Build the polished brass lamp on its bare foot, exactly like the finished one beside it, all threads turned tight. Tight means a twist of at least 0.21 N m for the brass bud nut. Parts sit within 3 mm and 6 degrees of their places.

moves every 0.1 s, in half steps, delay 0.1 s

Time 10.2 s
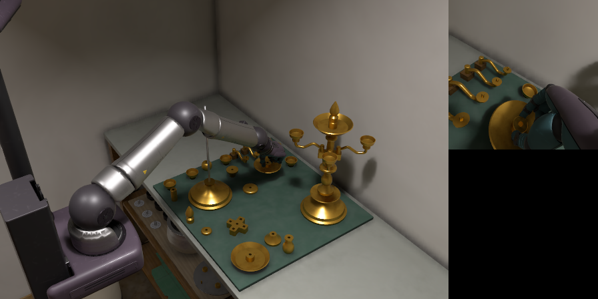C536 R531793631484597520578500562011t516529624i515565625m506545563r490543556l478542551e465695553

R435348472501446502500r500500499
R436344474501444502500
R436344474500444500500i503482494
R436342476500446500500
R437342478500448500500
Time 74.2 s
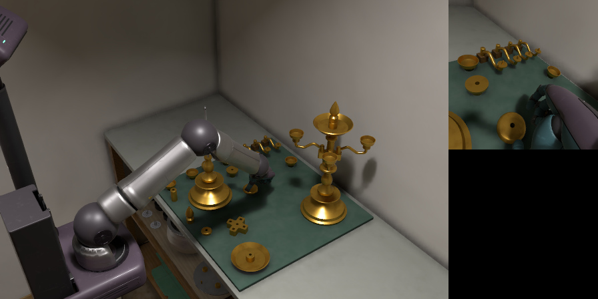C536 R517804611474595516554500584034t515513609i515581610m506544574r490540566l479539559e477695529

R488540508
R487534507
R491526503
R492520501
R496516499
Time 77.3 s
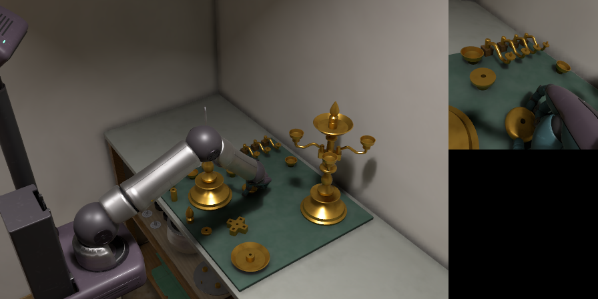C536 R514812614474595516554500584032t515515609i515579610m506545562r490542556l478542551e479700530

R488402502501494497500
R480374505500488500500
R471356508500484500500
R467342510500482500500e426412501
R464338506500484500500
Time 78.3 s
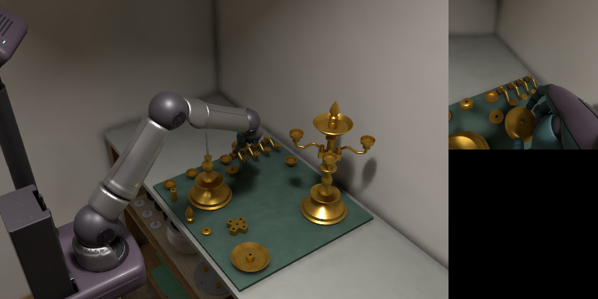C536 R505762615472595512540500592031t515515609i515579610m506545562r490542556l478542551e457671526

R467334473500494500500
R460338472500494500500
R451340471500494500500
R435350472500492500500
R420364473500492500500
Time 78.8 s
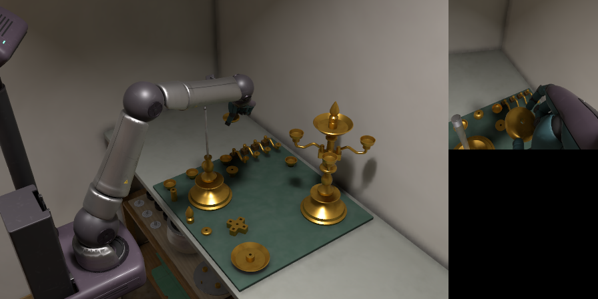C536 R498730611472595511537500593031t515515609i515579610m506545562r490542556l478542551e444659518

R414392478500492500500
R413420482499492503500
R425456486499492503500
R441484489
R463512492500496500500
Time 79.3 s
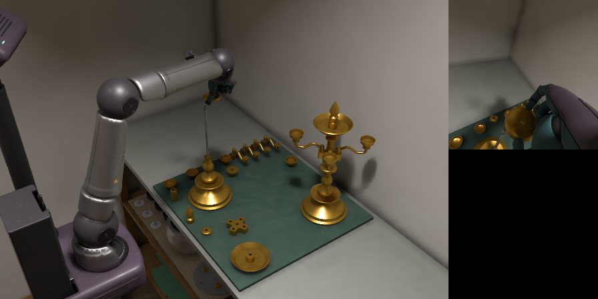C536 R482710607471595510532500595031t515515609i515579610m506545562r490542556l478542551e432653510

R479526495
R490524495
hold
hold
R499498496
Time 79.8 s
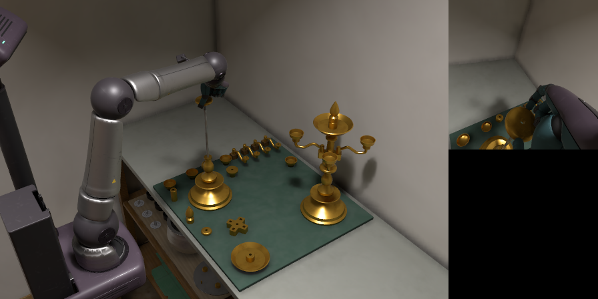C536 R477713607471595509530500595031t515515609i515579610m506545562r490542556l478542551e429652508

hold
hold
R502506495499500504500
R504512494500500506500
R506516494t500514497i502486496r500501500
R504516494
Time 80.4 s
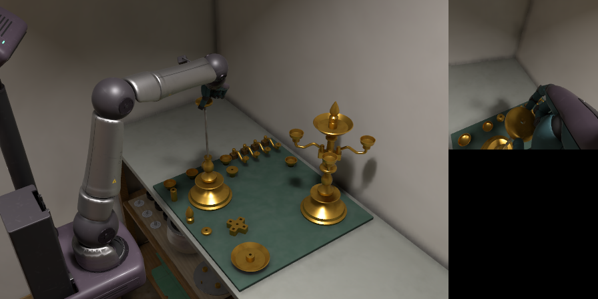C536 R477715606469595509530501595031t515515609i515579610m506545562r490542556l478542551e430652509

R501516496
R498514494
hold
hold
hold
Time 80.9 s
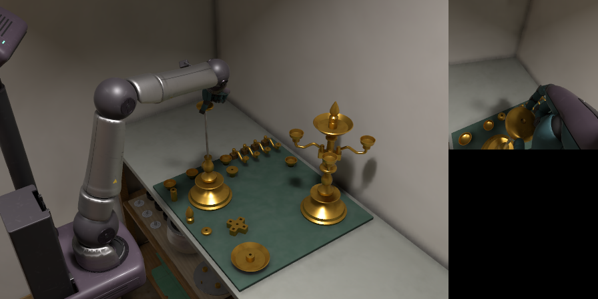C536 R478718606468594509530501595031t514516609i515579610m506545562r490543556l478542551e431652509

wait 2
R499512498
R499526498
R499542498
R499552496
R499570496e512508517
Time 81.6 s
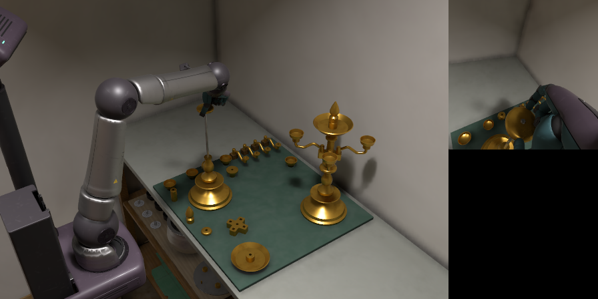C536 R478721606468594509530501595031t514516609i515579610m506545562r490543556l478542551e432652510

R499590496
R499606498
R501616496
R501620496
R499622496
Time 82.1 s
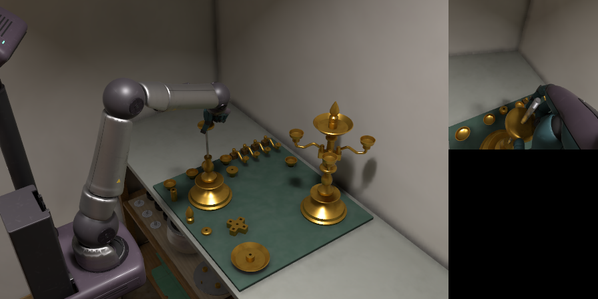C536 R478741606468594509530501595031t514516609i515579610m506545562r490543556l478542551e438656514

R499616496
R499604496
R499582496
R499558496
R501538496
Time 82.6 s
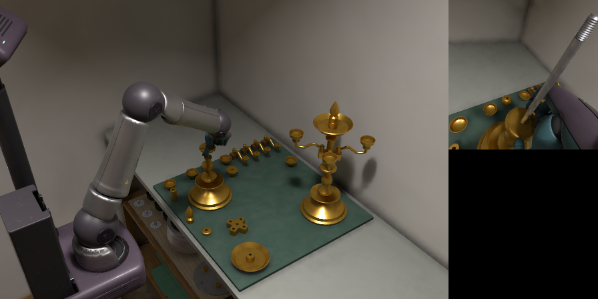C536 R478761606468594509530501595031t514516609i515579610m506545562r490543556l478542551e446660518

R499526496t503514497
R499516496
hold
hold
hold
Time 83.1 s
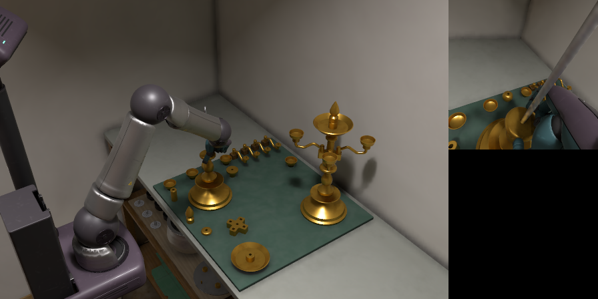C536 R478767606468594509530501595031t515516609i515579610m506545562r490543556l478542551e449663519

R499502496t501513498i501489499
Rt503508505i500499507m500500502
Rt501496513i499511514m500499505r500499502l501499501
Rt500480515i498527511m500499506r500498506l500499501
Rt498474508i500524504m500499508r500498508l501497505
Rt500479501i501512500m500500507l500498505
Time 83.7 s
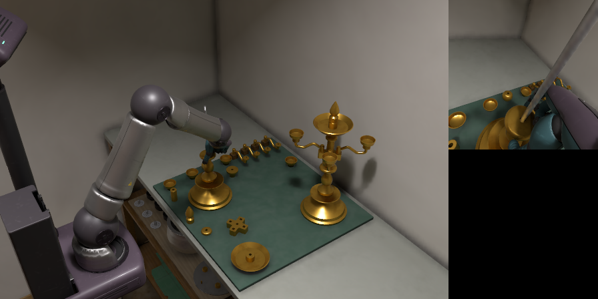C536 R478768606468594509530501595054t516504625i513600624m506544568r490541560l478541552e450663519

Rt500490498i502501500m500500505r500499505
Rt500496499r500500502l500500502
Rl501500502
hold
Rl500500502
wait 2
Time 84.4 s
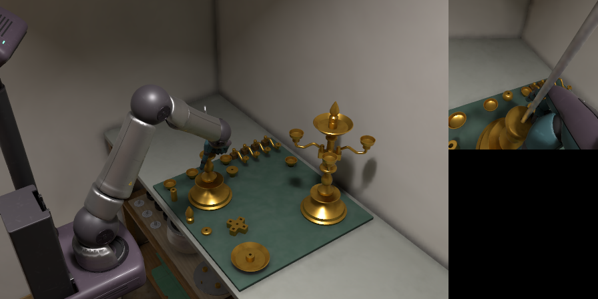C536 R478768606468594509530501595071t516488623i515605623m506544574r490540566l479539559e449663519

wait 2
R514484493t500509501i500484502
R532468489t500511501i500481502
R559448486500504500500t500514501i500484501
R576432492500510500500t499512500i499489500
R586426520500524500500t499512500i499495500
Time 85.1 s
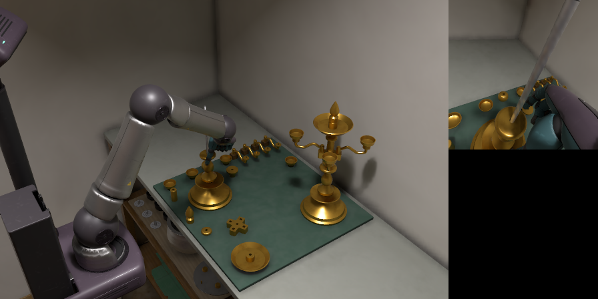C536 R483763605468594509531501595048t516502625i515586625m506544574r490540566l478539559e449662518

R586424552500538500500t500505500i500496500
R577428585500550500500t500506500i501493500m500500499
R559428606499556498500t500503500i500498500m500500501
R519430619501556497500t500503500
R477434625501550497500m500500501e414510588
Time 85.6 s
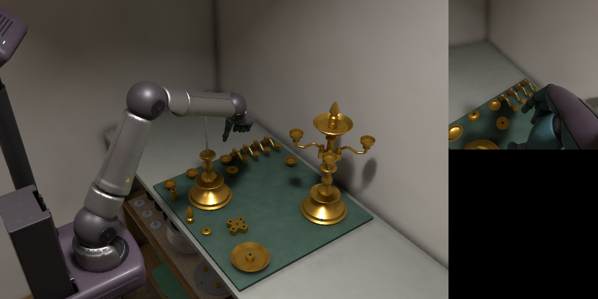C536 R499749618472594517556502583034t515512625i515579625m506543574r490540566l478539559e446663525

R432444620501542497500t500501500i500501500
R405460610501536496500
R396494590501536496500
R403532567501540497500
R420580539499550498500
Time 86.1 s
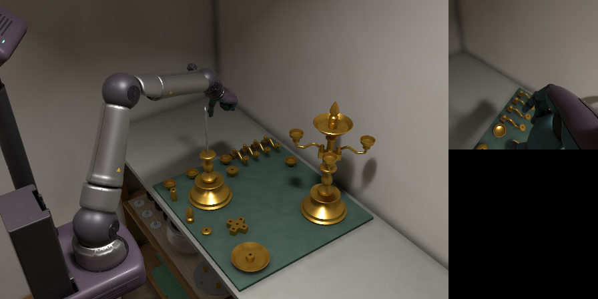C536 R486742640479595524577501564034t515513625i515580625m506544575r490540566l478539559e428665540

R440618515499556498500
R457646494499560498500
R471656483501562497500
R479658476501560497500
R483656476501554497500
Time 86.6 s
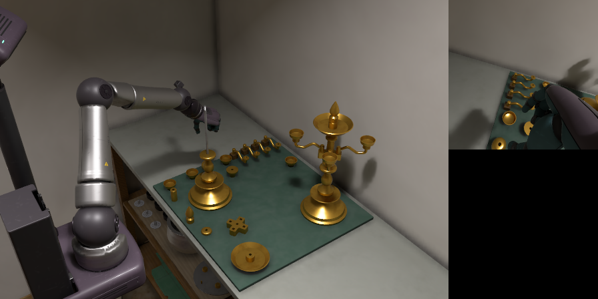C536 R476767643490595529595501531034t515513625i515580625m506544575r490540566l478539559e406676555

R488646485501544497500
R492634496499534498500
R496608506
R497582510500512500500
R498550505
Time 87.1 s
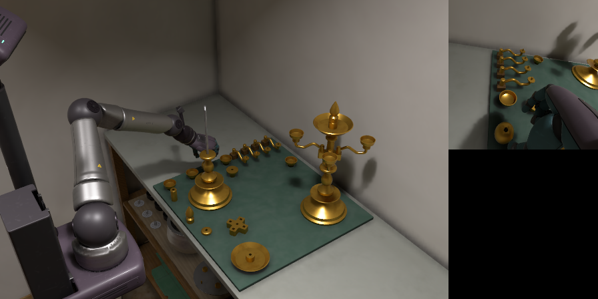C536 R474794642498595530600500506034t515513625i515580625m506544575r490540566l478539559e392699569

hold
hold
R497500499
hold
hold
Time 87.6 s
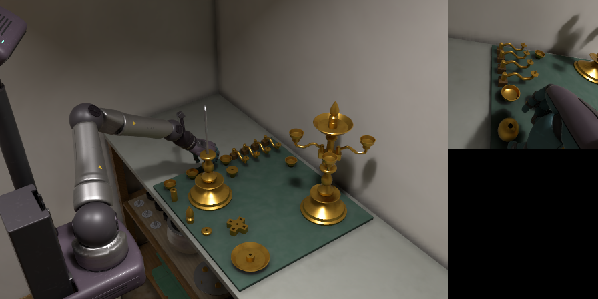C536 R474799643499595531600500504034t515513625i515580625m506544575r490540566l478539559e391705571

R499512504
R499526509
R498540513
R498542513
R500538511
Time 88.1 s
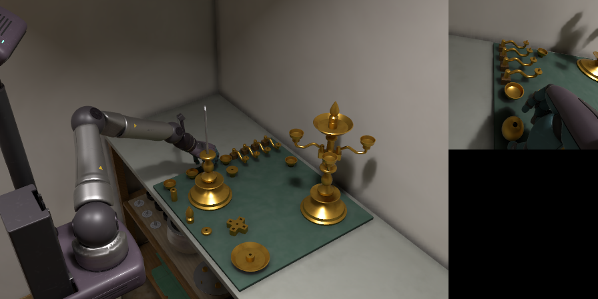C536 R474803645499595531600500504034t515513625i515580625m506544575r490540566l478539559e391708572

R500530506
R499518504502500499500
R500508500
hold
hold
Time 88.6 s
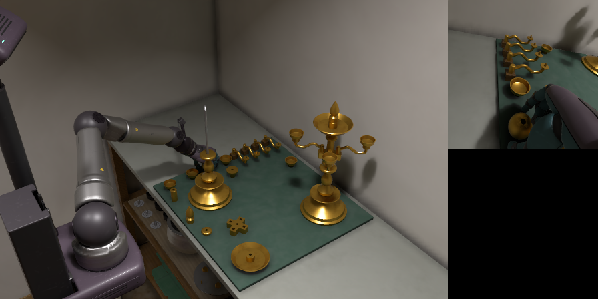C536 R474808646499595531600500504034t515513625i515580625m506544575r490540566l478539559e392713574

Rt500505500i500495500
hold
Rt500505500i500495500
Rt500504500i500494500
R499498496t500504500
Rt500504500i500494500
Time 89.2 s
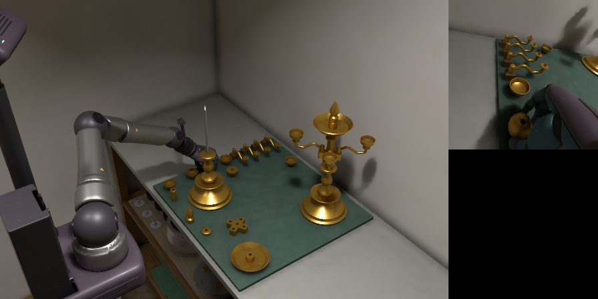C536 R474808646499595531600500504025t515518625i515574626m506543575r490540566l478539559e392713574

Rt500501500i500498500
Rt500507498i501492498m500500498r500500499
Rt501513497i502487496m500500497r500500497l501500497
Rt501516497i502484496m500500497
Rm500500497r500500497
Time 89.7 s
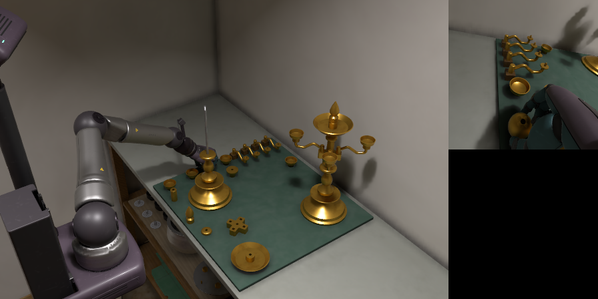C536 R474808646499595531600500504021t515521624i515570625m506544572r490541564l479539558e392713574

Rm500500497r500500497l501501498
Rt501515497m500500497l501501498
Ri502484496m500500497r500500497l500500498
Rm500500497l500500498
Rm500500497r500501497l500500498
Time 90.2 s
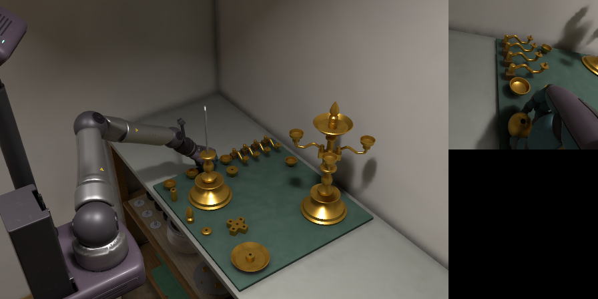C536 R474808646499595531600500504021t515521624i515570625m507544568r490540560l479540554e392713574

hold
Rm500500497l500501498
Rm500501498r499501498
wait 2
R501492497
R501486497
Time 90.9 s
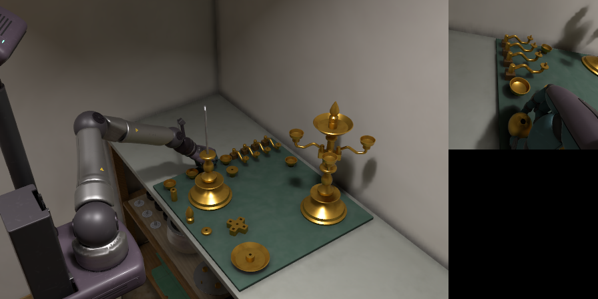C536 R474808646499595531600500504021t515521624i515570625m507545564r490542556l479541551e392713574

R501472496
R499452496500498500500
R499424498500492500500
R499396498500484500500
R502368499500474500500
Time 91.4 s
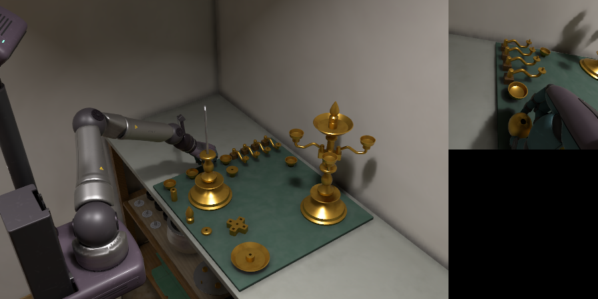C536 R474802646498595531600500505021t515521624i515570625m507545564r490542556l478541551e392709572

R504348499500464500500e543372447
R503334497500458500500
R503328490500454500500
R499328479500452500500
R497328469500452500500
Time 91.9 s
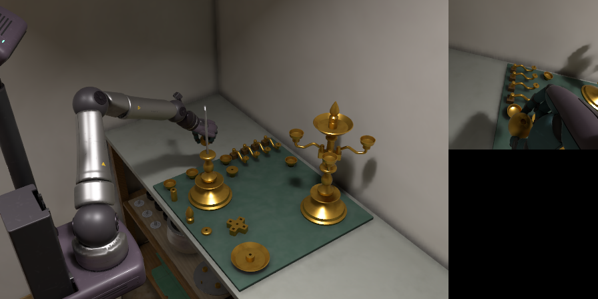C536 R474771646491595529595500531021t515521624i515570625m507545564r490542556l478541551e403679558

R495330455502452499500
R493334445502452499500
R493338432502452499500
R494342424500454500500
R500346415500454500500
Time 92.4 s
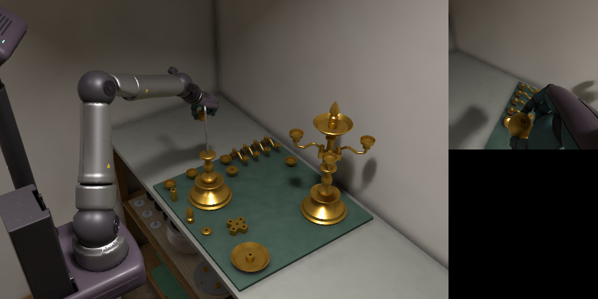C536 R473743638483595526582500557021t515521624i515570625m507545564r490542556l478541551e413662539

R505354407500454500500
R515364399500456500500
R521374397501458502500
R523392405501462502500
R521412416501468502500
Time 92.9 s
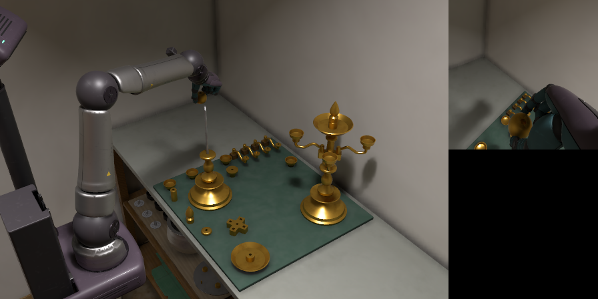C536 R474715620477595519562499578021t515521624i515570625m507545564r490542556l478541551e419652517

R516446433501474502500
R513476448500480500500
R509506465
R505524479
R502522489
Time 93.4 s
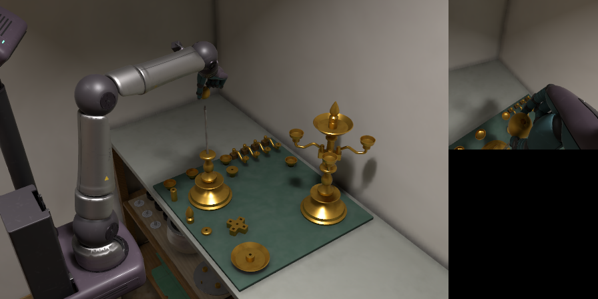C536 R478705608473595515547499588021t515521624i515570625m507545564r490542556l478541551e420650510

R500512494498498501500
R500504494
hold
hold
hold
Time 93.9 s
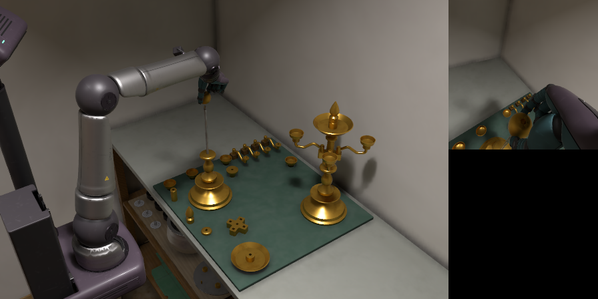C536 R478708606473595514546500589021t515521624i515570625m507545564r490542556l478541551e421650510

R499506496501500502500
R499514496
R499518496499500504500
R499518496
R499516496
R499514496
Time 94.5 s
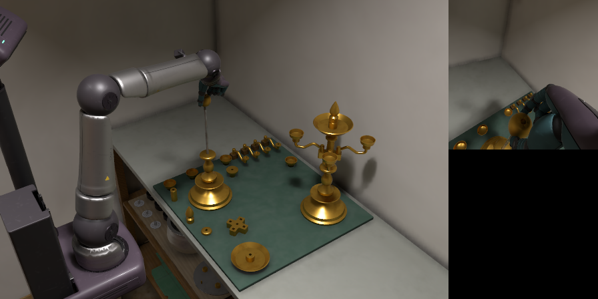C536 R478711606471595514546501589021t515521624i515570625m507545564r490542556l478541551e421650511

R499508496t503515497m500501499r500501500l500501500
hold
hold
hold
R499510496e496502508
